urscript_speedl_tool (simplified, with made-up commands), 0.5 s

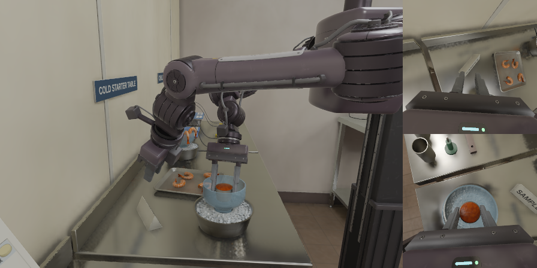R 67 323 662, -10 91 -41, -97 0 24, 47. L -118 260 616, -32 84 43, 44 -27 85, 24. Base. Camera 435, 0 25 97, 100 -2 0

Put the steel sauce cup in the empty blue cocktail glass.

right: speedl(in_tool([-0.008, 0.000, 0.019, -0.01, 0.01, -0.01]), a=5)
right: rq_move(111)
left: speedl(in_tool([0.000, 0.000, 0.000, 0.00, 0.00, 0.00]), a=5)
left: rq_move(198)
set_base([0.000, 0.000, 0.000])
